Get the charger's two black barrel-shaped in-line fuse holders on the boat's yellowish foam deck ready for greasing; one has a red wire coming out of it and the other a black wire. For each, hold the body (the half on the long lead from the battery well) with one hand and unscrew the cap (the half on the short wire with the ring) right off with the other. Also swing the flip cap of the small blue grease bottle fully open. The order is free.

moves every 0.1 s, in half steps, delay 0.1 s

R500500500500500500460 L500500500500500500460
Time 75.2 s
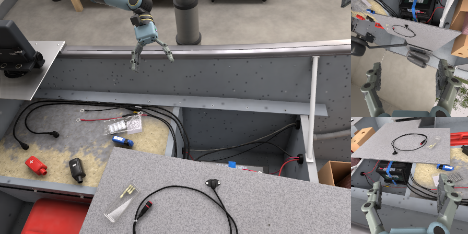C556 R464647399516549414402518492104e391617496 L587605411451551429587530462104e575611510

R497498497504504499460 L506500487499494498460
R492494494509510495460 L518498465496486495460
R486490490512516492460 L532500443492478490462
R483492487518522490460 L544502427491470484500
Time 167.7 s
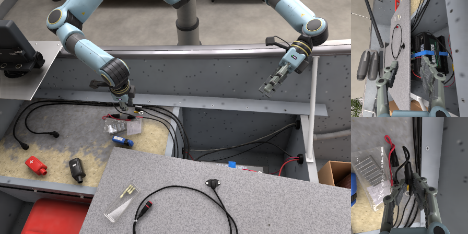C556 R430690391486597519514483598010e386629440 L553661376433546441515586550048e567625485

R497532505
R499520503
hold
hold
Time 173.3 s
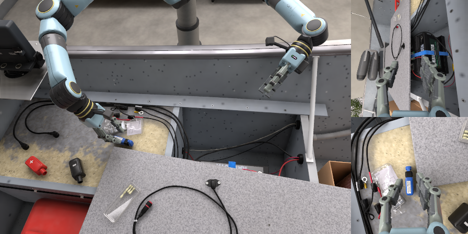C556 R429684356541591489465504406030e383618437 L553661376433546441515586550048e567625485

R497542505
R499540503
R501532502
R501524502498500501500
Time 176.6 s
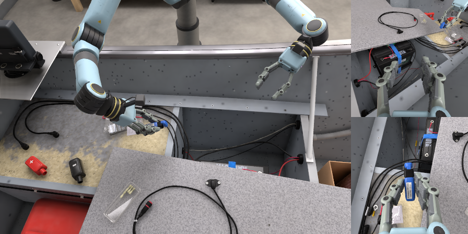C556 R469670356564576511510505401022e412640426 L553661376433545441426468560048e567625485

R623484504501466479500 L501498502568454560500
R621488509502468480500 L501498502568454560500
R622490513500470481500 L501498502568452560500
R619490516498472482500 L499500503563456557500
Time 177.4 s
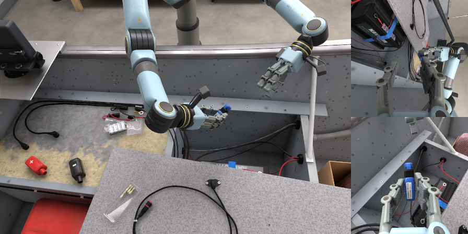C556 R521667361571559539551495414022e458636415 L553661376433546441455412483048e567626485

R592506518489486493500 L500498500500500500500
R579508516488490495500
R566502516489494497500
R555496520493496498500
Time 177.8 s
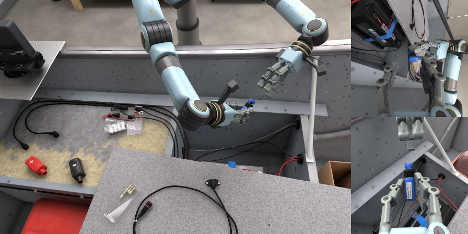C556 R539668364570559541559486420022e471630416 L553661376433546441455412483048e567625485

R538490521
R525488519498500501500
R512492511
hold
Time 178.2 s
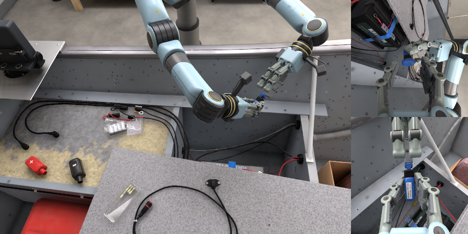C556 R545666368569560540559485421022e474633418 L553661376433546441455412483048e567625485

hold
hold
R509496510
R519494519
R519494521497500499500
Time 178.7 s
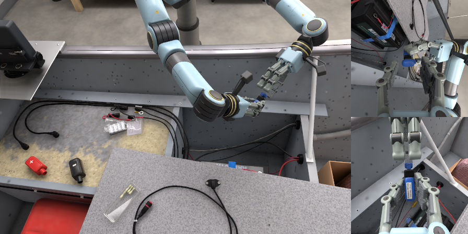C556 R547666369569560540559485421022e474635419 L553661376433546441455412483048e567625485

R515494514
R509500508500500500500
R506506504
R503508501
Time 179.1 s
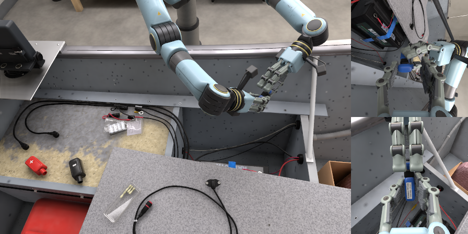C556 R549666371569560540559484421022e475636420 L553661376433546441455412483048e567625485

R497510499
R497510497
R494510496
R496510495
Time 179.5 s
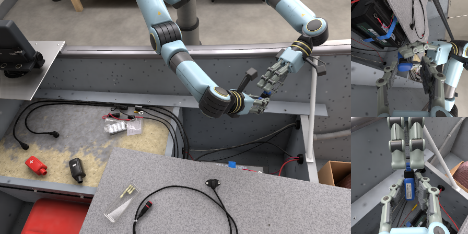C556 R549668371569560540559484421022e475636420 L553661376433546441455412483048e567625485

R496512495
R497512497
R497514497
R499514498
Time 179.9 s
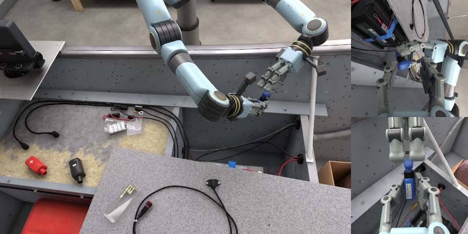C556 R549671370569560540559484421022e475634419 L553661376433546441455412483048e567625485

R502514499
R504516501
R507516502
R510516505
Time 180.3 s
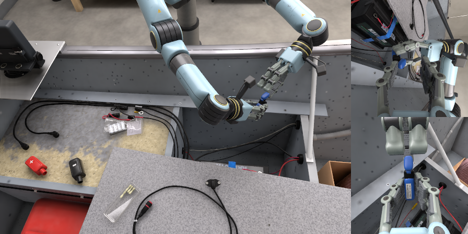C556 R549674370569560540559485421022e477632419 L553661376433546441455412483048e567625485

R513516508
R516512512
R519506513
R518500515
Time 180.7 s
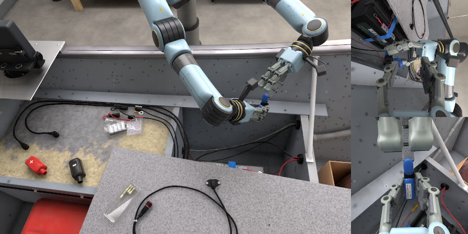C556 R552678371569560540559484421022e479633420 L553661376433546441455412483048e567625485

R516496516
R510494511
hold
hold
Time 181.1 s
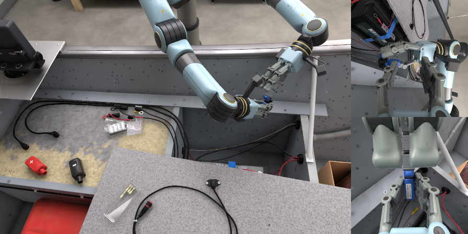C556 R555677374569560540559484421022e479635422 L553661376433546441455412483048e567625485

hold
R491504490
R479506480
R464492472
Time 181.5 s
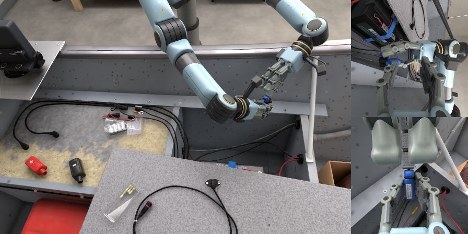C556 R553678372569560540559484421022e479632420 L553661376433546441455412483048e567625485

R452474467
R435458467501502504500
R422450468502504508500
R403466473507508515500
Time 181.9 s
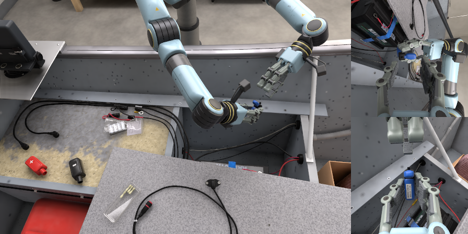C556 R540670364568562539558486420022e472631416 L553661376433545441455412483048e567625485

R388488478511514522500
R379502478512518525500
R378506481510522524500
R379506483507524523500
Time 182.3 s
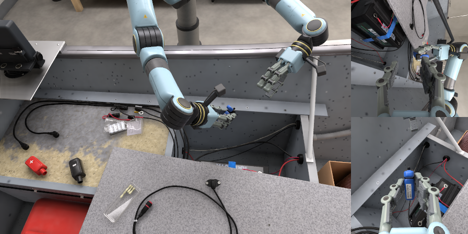C556 R515669360563570535548502412022e456637416 L553661376433546441455412483048e567625485

R379510484505524523500
R377510485503526522500
R378510487501528523500
R377510491501530523500
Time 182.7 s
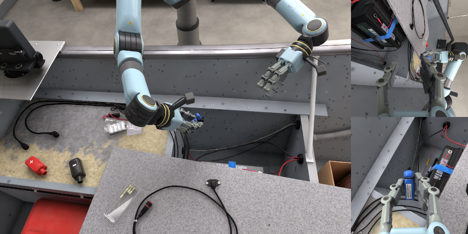C556 R489672357556579525528510405022e437641418 L553661376433546441455412483048e567625485

R379514495499532523500
R377516498498534526500
R378518500496534527500
R380522501493536530500
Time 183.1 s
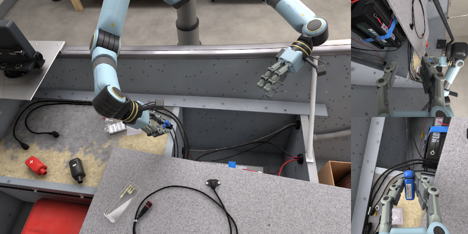C556 R462675356545589511501512401022e414641425 L553661376433546441455412483048e567625485

R385526502491536530500
R393526501493532530500
R406528501492528528500
R429538500492522521500
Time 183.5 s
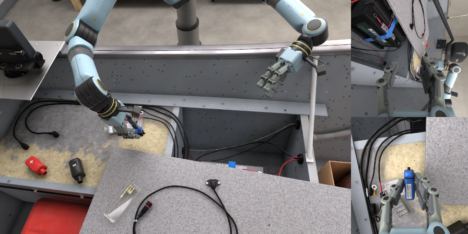C556 R439681356525597496475503403022e396634433 L553661376433545441455412483048e567625485

R450546501493516517500
R471548501497510509500
R488542502
R496534501
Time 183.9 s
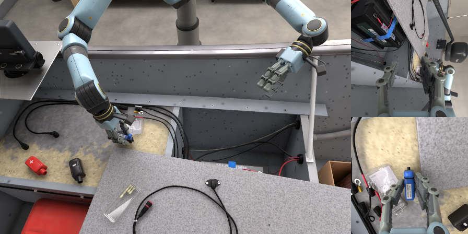C556 R432691356517598492467498406022e393635436 L553661376433546441455412483048e567625485

R501524502
hold
hold
R500504500
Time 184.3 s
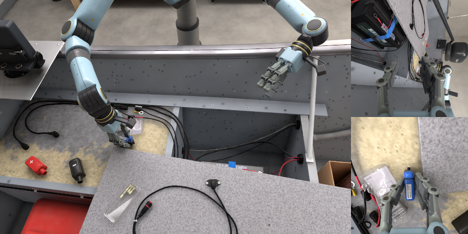C556 R432694357517598492467498406022e394636436 L553661376433545441455412483048e567625485

hold
R500500500
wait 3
R501500502500500500507
hold
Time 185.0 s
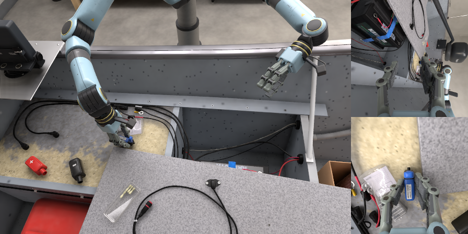C556 R432694356517598492467498406022e394636436 L553661376433546441455412483048e567625485

hold
R500498500
hold
hold
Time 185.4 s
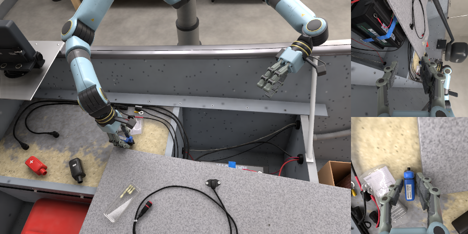C556 R432694356517598492467498406029e394636436 L553661376433546441455412483048e567625485

hold
R499482503
R499462503498500501500
R501440502
R502426499
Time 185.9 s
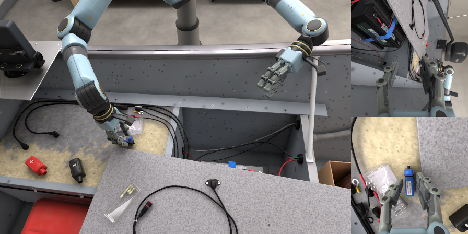C556 R432687357517598491467497406029e391631436 L553661376433546441455412483048e567625485

R499420490
R498422482
R498434480
R498448482
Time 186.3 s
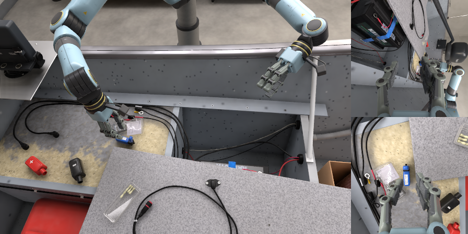C556 R432671353517598491467497406029e392626432 L553661376433546441455412483048e567625485

R498470488
hold
hold
hold
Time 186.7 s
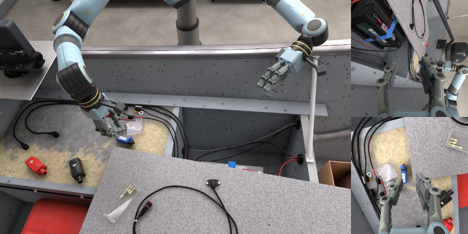C556 R431667352517598491467497406029e394626430 L553661376433546441455412483048e567625485

hold
hold
hold
hold
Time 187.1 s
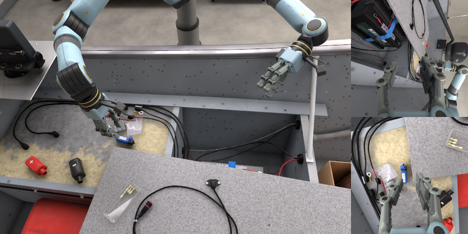C556 R431667352517598491467497406029e394626430 L553661376433546441455412483048e567625485

R501498502
hold
hold
hold
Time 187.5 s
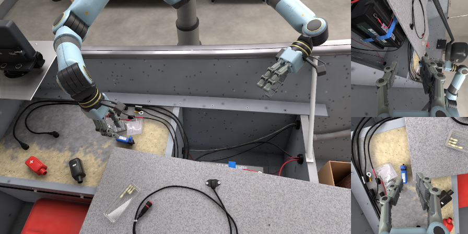C556 R431667352517598491467497406029e394626430 L553661376433546441455412483048e567625485

done
